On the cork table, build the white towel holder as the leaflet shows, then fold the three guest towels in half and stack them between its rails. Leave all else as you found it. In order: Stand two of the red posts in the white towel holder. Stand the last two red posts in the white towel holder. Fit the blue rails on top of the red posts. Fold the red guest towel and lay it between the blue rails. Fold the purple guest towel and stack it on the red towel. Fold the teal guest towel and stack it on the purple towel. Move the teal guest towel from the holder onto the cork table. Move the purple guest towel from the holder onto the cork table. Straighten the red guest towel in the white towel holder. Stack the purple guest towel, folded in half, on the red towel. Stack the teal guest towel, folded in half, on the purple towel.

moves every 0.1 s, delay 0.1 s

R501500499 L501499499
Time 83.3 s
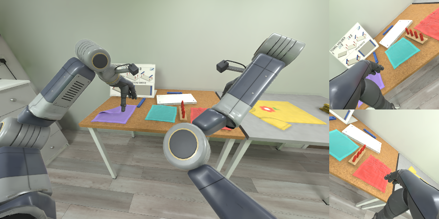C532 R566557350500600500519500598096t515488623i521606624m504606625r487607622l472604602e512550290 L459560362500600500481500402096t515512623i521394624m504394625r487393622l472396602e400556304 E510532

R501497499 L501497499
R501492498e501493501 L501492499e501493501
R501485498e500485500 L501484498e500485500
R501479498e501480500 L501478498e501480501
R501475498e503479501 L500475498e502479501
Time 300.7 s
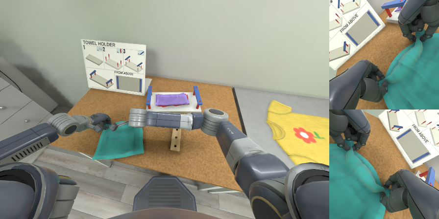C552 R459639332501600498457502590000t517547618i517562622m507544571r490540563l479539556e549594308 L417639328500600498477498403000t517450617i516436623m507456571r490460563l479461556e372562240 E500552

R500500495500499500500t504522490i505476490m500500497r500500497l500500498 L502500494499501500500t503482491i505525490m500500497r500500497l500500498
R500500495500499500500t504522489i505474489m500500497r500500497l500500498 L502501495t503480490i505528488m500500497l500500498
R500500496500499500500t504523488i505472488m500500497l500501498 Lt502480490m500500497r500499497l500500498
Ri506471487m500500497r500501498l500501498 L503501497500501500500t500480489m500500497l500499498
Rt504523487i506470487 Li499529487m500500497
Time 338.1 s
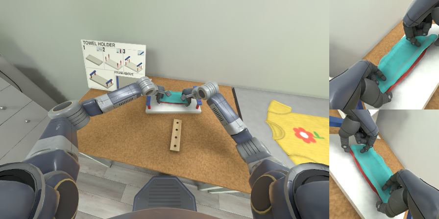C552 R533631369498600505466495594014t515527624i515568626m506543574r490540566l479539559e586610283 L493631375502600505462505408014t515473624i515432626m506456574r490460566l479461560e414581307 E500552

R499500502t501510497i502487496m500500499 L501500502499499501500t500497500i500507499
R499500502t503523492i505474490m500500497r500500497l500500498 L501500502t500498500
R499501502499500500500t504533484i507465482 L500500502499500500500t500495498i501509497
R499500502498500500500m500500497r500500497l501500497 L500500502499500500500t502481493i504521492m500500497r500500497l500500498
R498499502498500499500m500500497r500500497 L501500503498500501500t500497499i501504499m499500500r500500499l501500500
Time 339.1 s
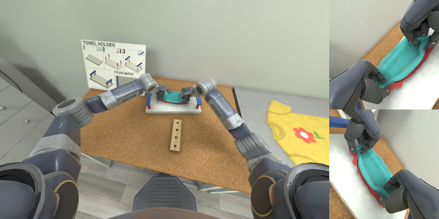C552 R532631371500600502466498594000t516540622i517555624m506544567r490540559l479539554e585608287 L494631378501600501462501407000t516462623i517446623m506456570r490460562l479461556e418580309 E500552

Rt500508498i500489497m500500497r500501498l500501498 Lt501488496i502511496m500500497l500500498
R499500499499500500500t499505499i498493498m500501498 Lt500492498i501507498m500500497r500500497l500500498
Rt500503500i500495499r499501499l500501499 Lt500495499i501504499m500500497l500499498
Rt500502500i500497499m500501500r499502499 L500501500t500496499i500503499m500500497r500499498
Rt500501500i500498499m500500502r499501501l500500501 Lt500497500i500501500l500499499
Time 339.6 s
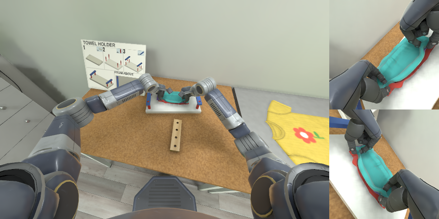C552 R532631371500600501466499594000t515539624i517554625m506545563r490541557l479541552e585607287 L494631378501600501462502407000t516463624i517446624m506456565r490460558l479460553e418580309 E500552

Rm500499503r500500503l500500502 Lt500499500m500500501r499498501l500499501
Rt500501500i500499500m500499504r500499504l501499503 Li500499501m500500503r499499502l500500502
Rt499500500m500499504r500499503l501499503 Lm500500504r500500503l500500503
Ri500499500m500500504r500499503l501499503 Lt500499500m500500504r500501503
Rt500502499i500497499m500500503 Lt500497499i500501500m500500503r500501503l501501502
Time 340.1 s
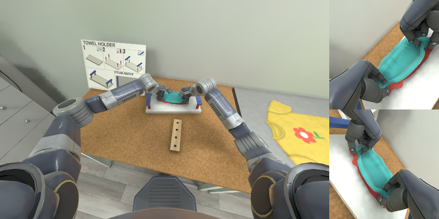C552 R532631371499600501466499594000t515538624i517555625m506543568r490541561l479540555e585607287 L494631378501600501462502407000t516464624i517446625m506456568r490459560l478460555e418580309 E500552

R501500500t501507498i501493498m500500501 L500499499t500492498i500505498m500500501r500500501
Rt501510497i502490497m500500497r500501498l500501498 Lt500488497i501509497m500500497r500499498l501500498
R501499499t501510497r500500497 L499499500
R501499499i501490496m500500497r500500497 Lt501489496m500500497r500500497
Rt501511497m500500497r500501497l500501498 L500499499t501488496i502510497m500500497r500499497l500499498
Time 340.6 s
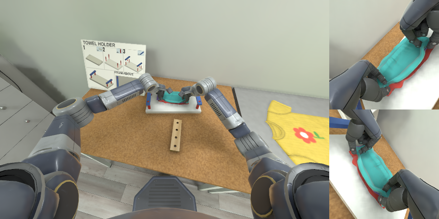C552 R532631371500600501466499594000t516538624i517553625m506544567r490541560l479540554e585607287 L494631378501600501462502407000t515463625i516446625m506456567r490459560l479460554e418580309 E500552

R500497500m500500497r500501497l500501498 L500497499i502510496m500500497
R500490499l500501498e503493504 L500490499r500499498l500499498e500492503
R500483499t501511496m500501498r500501498l500501498 L500483499m500499498r500499498
R500480499i502489496 L500480499
R499482499 L500481499
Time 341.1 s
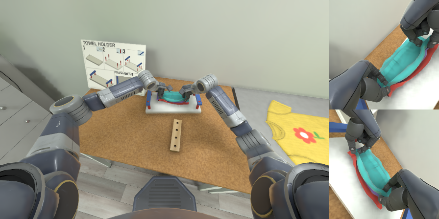C552 R532626371500600501467499594000t515539624i516554625m506544564r490542557l478542551e586605289 L494626378501600501462502407000t516463624i517446625m506455563r490458556l478459552e417577310 E500552

R500489499 L500489498
hold
hold
R500499499
L500499499
R500494497 L499494496500499500500
